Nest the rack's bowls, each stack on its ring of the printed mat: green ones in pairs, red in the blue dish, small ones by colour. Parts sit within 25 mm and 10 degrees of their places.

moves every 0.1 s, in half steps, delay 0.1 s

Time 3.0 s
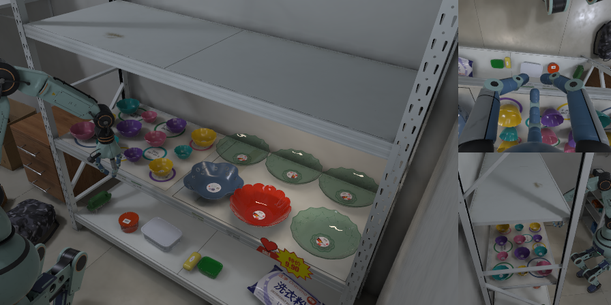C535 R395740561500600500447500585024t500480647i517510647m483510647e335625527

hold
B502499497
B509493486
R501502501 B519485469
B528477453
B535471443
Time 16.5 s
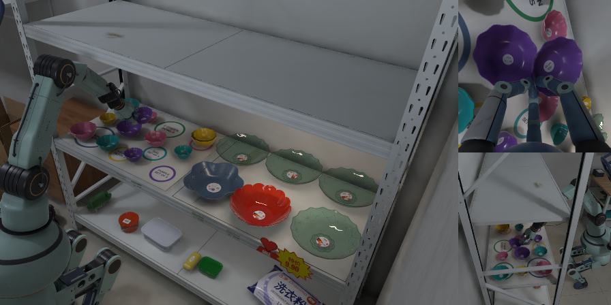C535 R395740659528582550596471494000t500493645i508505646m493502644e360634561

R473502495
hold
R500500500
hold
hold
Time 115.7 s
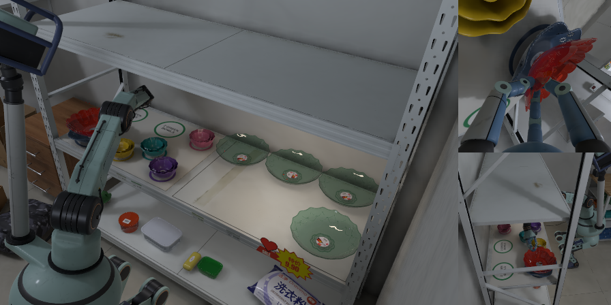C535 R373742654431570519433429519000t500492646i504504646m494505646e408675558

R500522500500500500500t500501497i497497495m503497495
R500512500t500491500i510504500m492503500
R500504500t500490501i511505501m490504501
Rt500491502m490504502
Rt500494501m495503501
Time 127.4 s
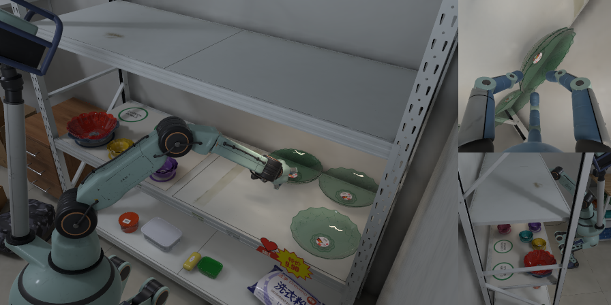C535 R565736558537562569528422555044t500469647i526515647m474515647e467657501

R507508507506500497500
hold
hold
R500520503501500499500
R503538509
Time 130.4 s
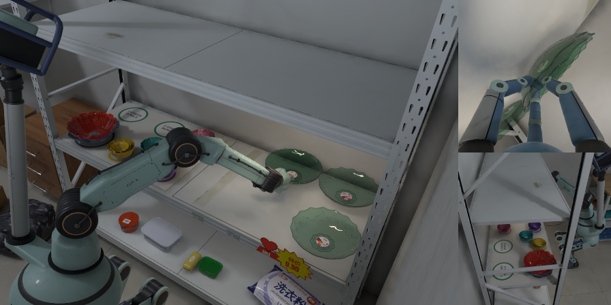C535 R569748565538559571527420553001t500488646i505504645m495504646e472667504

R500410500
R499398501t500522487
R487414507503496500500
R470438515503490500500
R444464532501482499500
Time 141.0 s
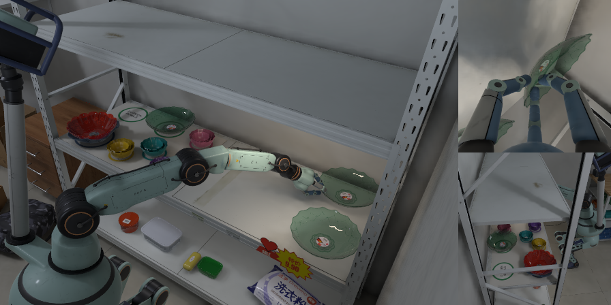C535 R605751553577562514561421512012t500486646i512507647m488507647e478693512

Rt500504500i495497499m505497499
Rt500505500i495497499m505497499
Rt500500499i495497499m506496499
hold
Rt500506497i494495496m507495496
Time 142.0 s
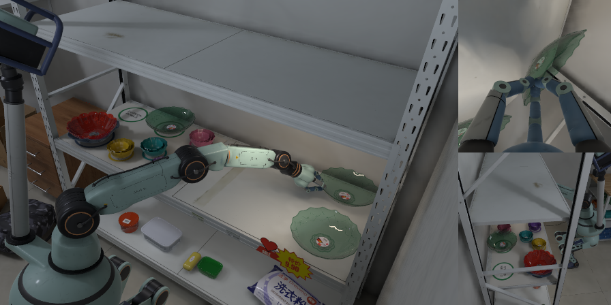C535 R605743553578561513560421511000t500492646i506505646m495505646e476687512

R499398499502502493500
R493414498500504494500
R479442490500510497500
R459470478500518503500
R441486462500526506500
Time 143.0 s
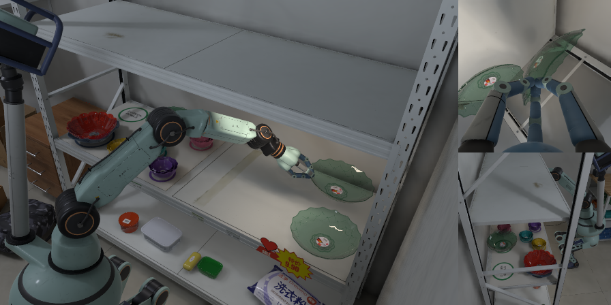C535 R582720534579560490560420493000t500492645i504505645m497505646e456649509

R442500417500524503500
R458500413500528503500
R476502426500526503500
R490500446500518500500
R495500469500510500500
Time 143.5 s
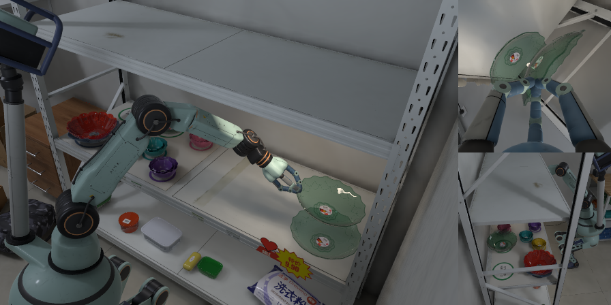C535 R570720513575561474558421481000t500492645i504505645m497505646e450641505

hold
hold
hold
R502508482497506500500
R502518468497510500500i476483478
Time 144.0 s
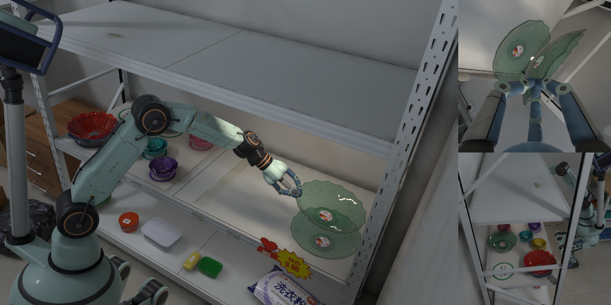C535 R570720510574561472558421479000t500492645i504505645m496505646e450642505

R500536475500506500500
R499552487
R499554496
R499550499
R500536500
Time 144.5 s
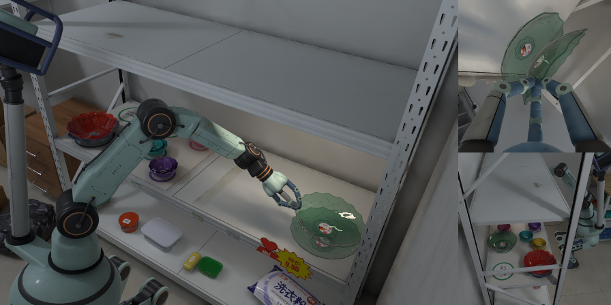C535 R570732505572562469557421477000t500492645i504505645m496505646e455646505

R500526500
R500520500
R500522500t500521487i476484479m524483478
R499522501t500514491i484488486m516487485
R499520501t500501498i499497496m501496496
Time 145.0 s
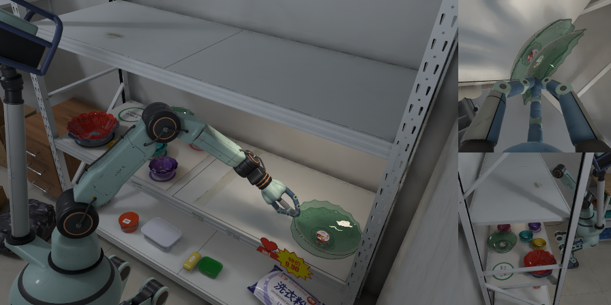C535 R570740505572562469557421477000t500492645i504505645m497505646e457649506

R500510500t500491501i510503501m490503500
Rt500490501i512504501m488504501
Rt500491502i511504502m489504502
Rt500494501i506502501
Ri502501501m498501501
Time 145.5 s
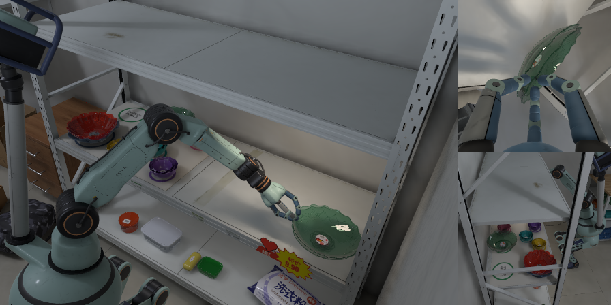C535 R570742505572561469557421477020t500481647i515509646m485509646e458650507

R497500500t500493500i505503500m494503500
R491498503t500494499m495503500
R486496505500502500500t500495499
R483494508t500499499
R483492508t500502500
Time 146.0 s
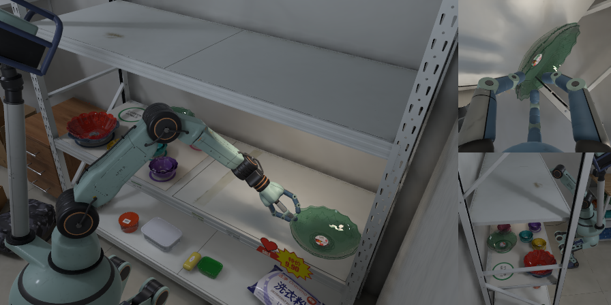C535 R567741506572561468557421476033t500473646i520512646m480512647e456648507

R480488508t500503500
R477484511t500496500i506504500m494503500
R477474517500502500500
R481474518500506500500
R500486523499514499500
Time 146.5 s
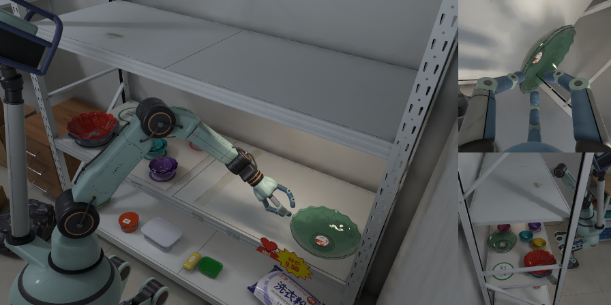C535 R562736509572561467556421476042t500470646i525515646m475514647e451644508

R518504524497522497500m499501500
R525512523497520497500
R519510517499516496500
R508504509
R501502501500502500500
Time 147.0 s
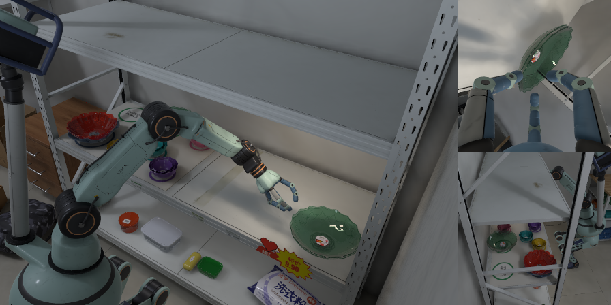C535 R565737514567559455550419468045t500469646i527516646m473515647e456652513

R500500500
hold
R501504499
R503520497
R507536496
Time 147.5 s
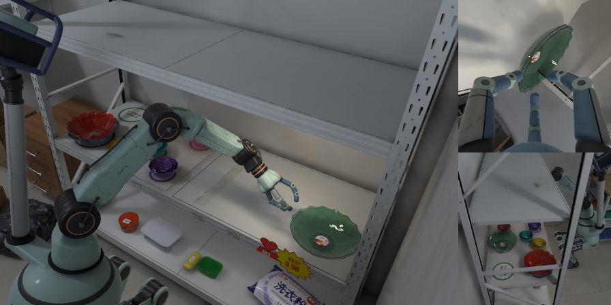C535 R566738514567559455550419468045t500469646i527516646m473515647e457653513

R510542493
R513538490
R513530490
R514522489t500504500i496498500m505497500
R514520489500498500500
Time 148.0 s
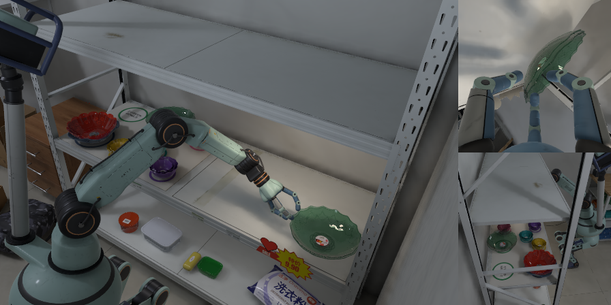C535 R569747512567559455550419468045t500469646i527516646m473515647e462659514

R514518492t500504500i496498500
R507510496t500504500i496497500m505497499
Rt500504500i496497500m505497499
Rt500504500i496497500m504497500
R500500500t500504500i496498500m504497500
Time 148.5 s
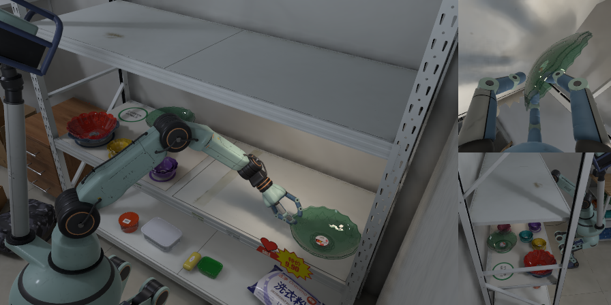C535 R571750511567559456550419469031t500476646i521512646m480512646e463661513

Rt500504500i496498500m504497500
Rt500504500i496498500m504497500
Rt500504500i496497500m505497500
Rt500504501i496497500m505497500
Rt500504501i496497500m505497500
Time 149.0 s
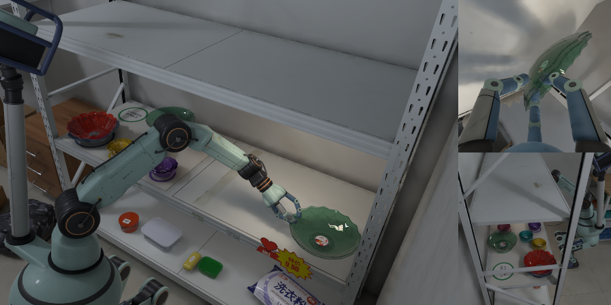C535 R571750511567559456550419469019t500482646i516509647m485509647e463661513

Rt500505500i495497499m505496499
Rt500506500i495497500m505496500
Rt500506500i495497500m505496500
Rt500500499i496497500m505496499
Rt500499499i495496499m506495498
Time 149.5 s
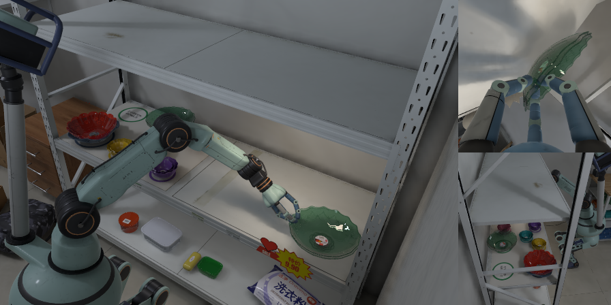C535 R571750511567559456550419469008t500488648i510507648m491507648e463661513

Ri494496499
Rt500503499i498498498m503497498
Rt500510496i491494494m510493493
Rt500518491i481489486m520487485
Rt500524485i473484476m528482475
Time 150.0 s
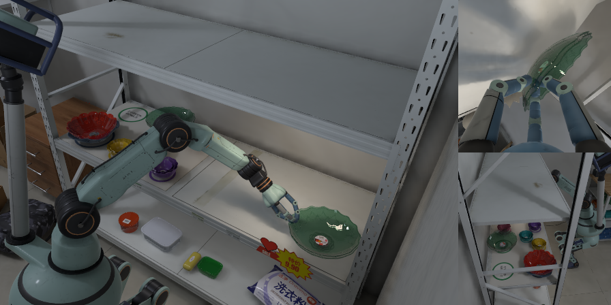C535 R571750511567559456550419469002t500488647i507505646m494505647e463661513

R500492500i474484477
R499466501501500499500
R499436501
R500410500i475484478
R501394499t500522487
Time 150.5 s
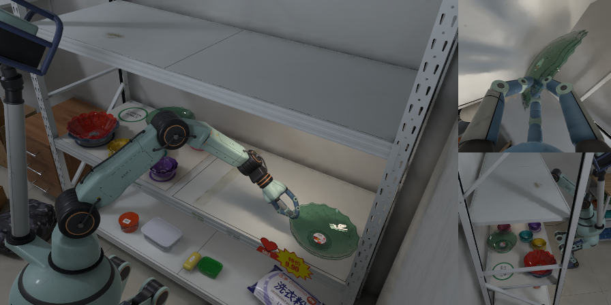C535 R571741511567560456550420468001t500489645i505505646m495505646e459655511

R500392500
R494402506
R480432522499498499500
R461462540499494499500
R444486560499490499500
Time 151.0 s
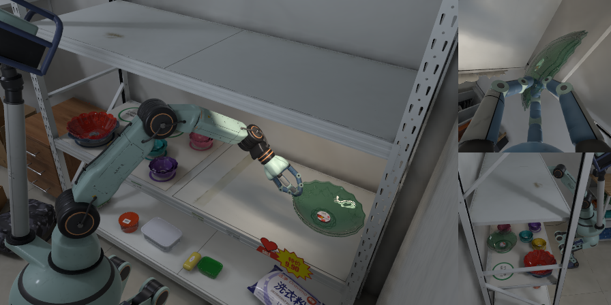C535 R568717514568560457551420469000t500489645i505505646m495505646e450644510

R431494575500486500500
R428498581500484500500
R428500581500482500500
R429500579500484500500
R429500579500484500500
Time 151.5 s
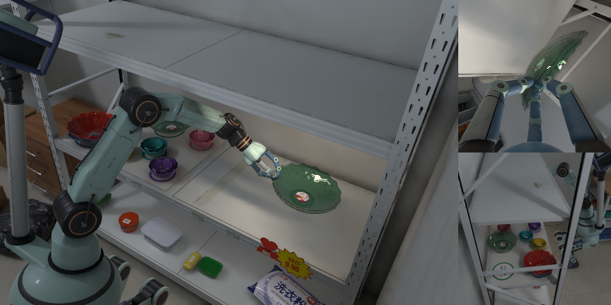C535 R549716535573560468555420476001t500489645i505505646m495505646e438637513

R428500584499480499500
R429500582500480500500
R433500581500478500500
R433498584500474500500
R433500586500472500500
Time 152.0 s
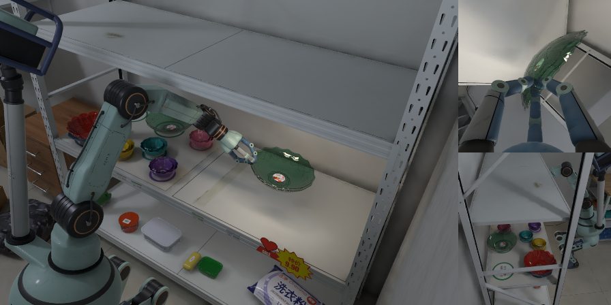C535 R530716558578560483559420488000t500489645i505505646m495505646e428633515

R435500585500472500500
R436500584500470500500
R438498582501468501500
R435498582500466503500
R435498582499466501500
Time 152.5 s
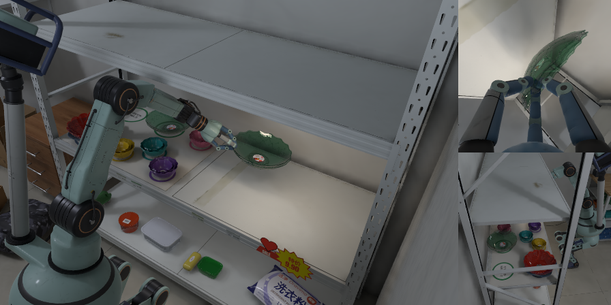C535 R512716582579562505561421505000t500489645i505505646m495505646e422632516

R432498582500464503500
R432500579500464503500
R432498577500464503500
R428498578499464504500
R427498574499464504500
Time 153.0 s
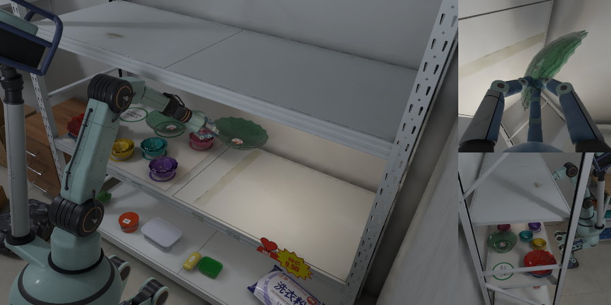C535 R492717605570565530559424527000t500489645i505505646m495505646e418631518

R425498572499464504500
R424498571499464504500
R422498569497464506500
R421498568497464506500
R418498568499466504500
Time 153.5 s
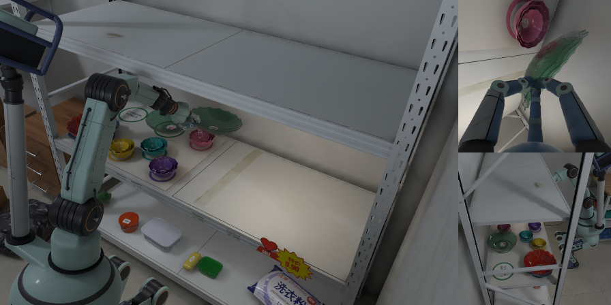C535 R470717625553569548551428548000t500489645i505505646m495505646e415632522

R418496568499466501500
R418498565499464501500
R420500564499464501500
R418498565501464501500
R418498565503464500500
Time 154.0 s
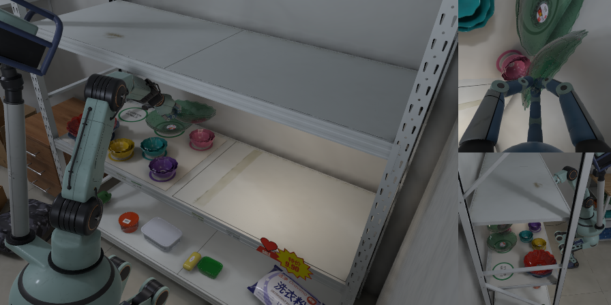C535 R447717644533572560534431564000t500489645i505505646m495505646e412637528

R420498566504462499500i475483478
R424500565507462499500
R427500568507462499500
R428498567510462499500
R434498564511464500500
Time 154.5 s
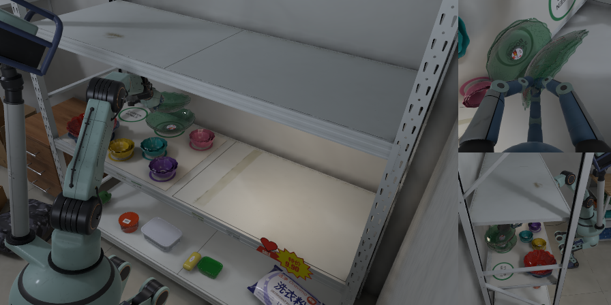C535 R424717663510570570509429570000t500489645i505505646m495505646e409644538

R434498564511464500500
R432500565511464500500
R431500567510462502500
R437498561511464503500
R450498549511472503500
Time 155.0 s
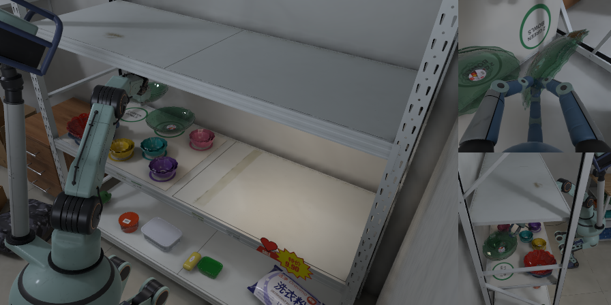C535 R406717679487565575488424564000t500489645i505505646m495505646e408656547

R465498536508480503500
R483498519506488503500
R497498506504496501500
hold
hold
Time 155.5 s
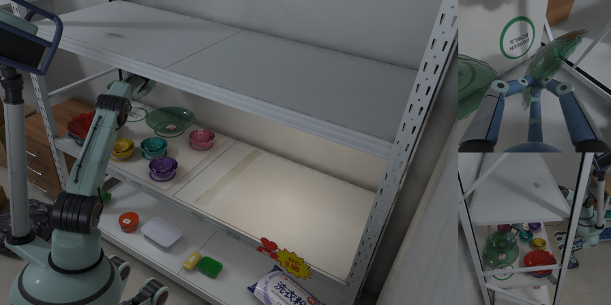C535 R397717687474561575480421558000t500489645i505505646m495505646e407666554

hold
hold
hold
R500498503
hold
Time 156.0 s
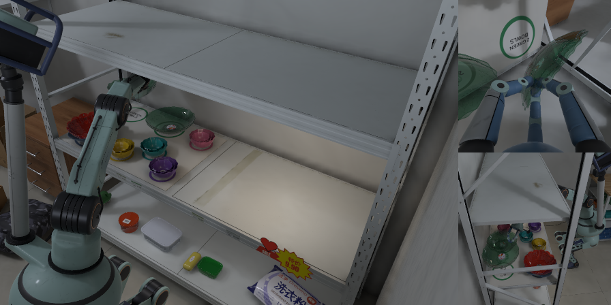C535 R398717687474561575480421558000t500489645i505505646m495505646e407666554

hold
hold
R494506511506494503500
R490518518508488503500
R493540515
R497558508504496501500
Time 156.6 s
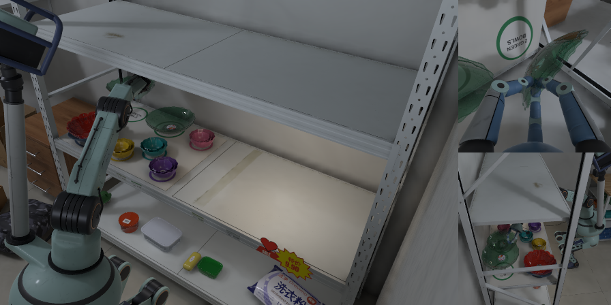C535 R396720689470559575478419555000t500489645i505505646m495505646e407672557

R500568503506498503500
R501570501
R500568500
R499562501504502501500
R500546500
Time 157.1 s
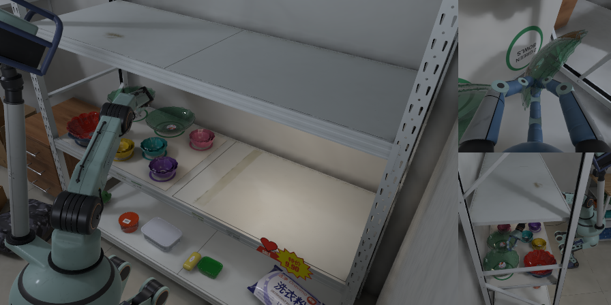C535 R396739690468557576478418553000t500489645i505505646m495505646e408679559

R500532500
R500526500
R500526500t500517491i480487484m521485483
R500522500t500506497i493495495m508495495
R500520500t500499500i501500500m499500500
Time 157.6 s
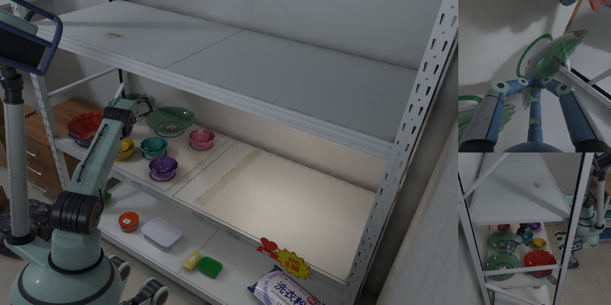C535 R396748690469556577479417552001t500489646i505505646m495505646e408682560

R500514503t500497500i503502500m497502500
Rt500495500i504502500m496502500
Rt500488500i511505500m486506499
Rt500488500i512505500m486506499
Rt500495500i511504500m487505499
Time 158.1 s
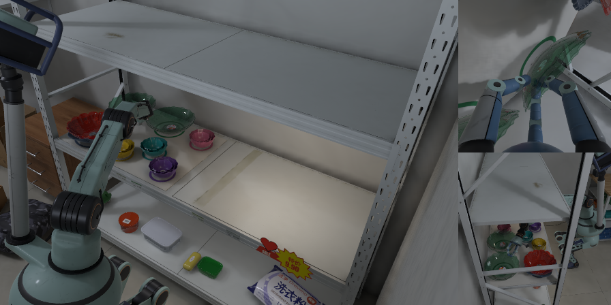C535 R396750690469556577479417552018t500480646i512509646m487509646e408684561

Ri505502500m495501500
R499500499t500503501i501500501m500499501
hold
hold
hold
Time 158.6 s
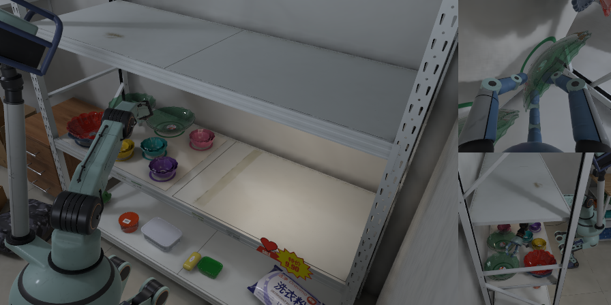C535 R396750690469556577479417551029t500478647i519511647m480512647e408684561

hold
R506488489500498500500t500498500i502501500m499501500
R510476479499498499500
R510466476
R507462479t500495500i504502500m496502500
R508448473t500483500i514508500m486508500
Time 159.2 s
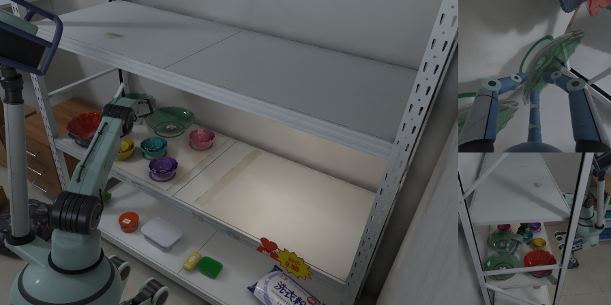C535 R397744686468556577478417552031t500476647i521512647m480512647e409674557

R508436462i514508500m486508500
R503440439
R499456418
R499466407
R499468404497500500500
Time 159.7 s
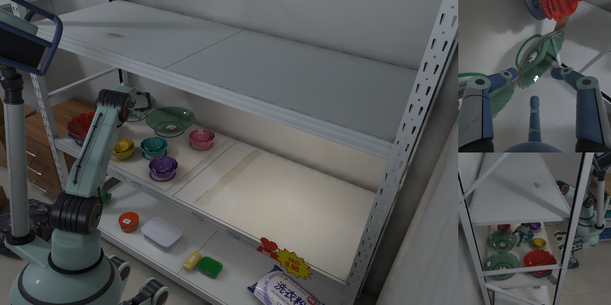C535 R398730670469556577478417551064t500460647i535520647m466520647e411651544

R498468402
R496468404
R497468405
R497470408
R499476424
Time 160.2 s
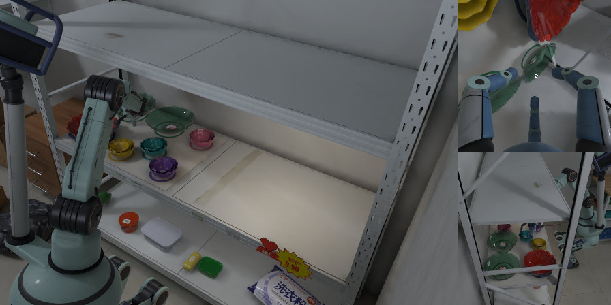C535 R398721644469556577478417552064t500460647i535520647m465520647e411633523

R500484445
R499492473
R499498490
hold
hold
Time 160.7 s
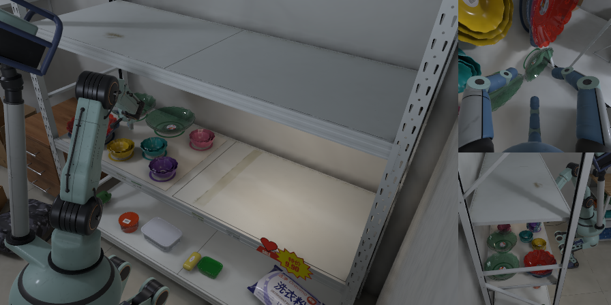C535 R398717634469557576478418552064t500460647i535520647m465520647e410629517

hold
hold
hold
hold
hold
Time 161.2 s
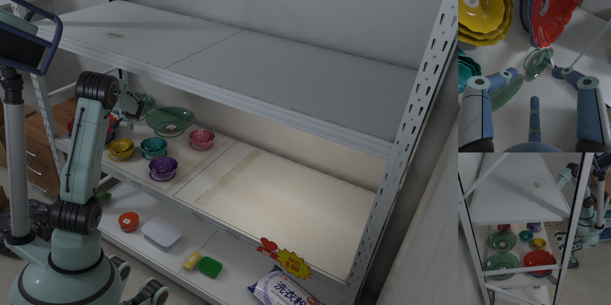C535 R398717634469557576478418552064t500460647i535520647m465520647e410629517

hold
hold
hold
hold
hold
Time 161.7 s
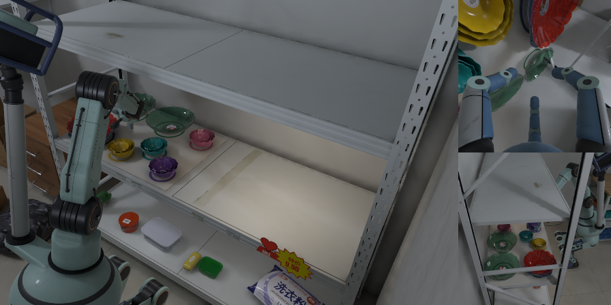C535 R398717634469557576478418552064t500460647i535520647m465520647e410629517

done
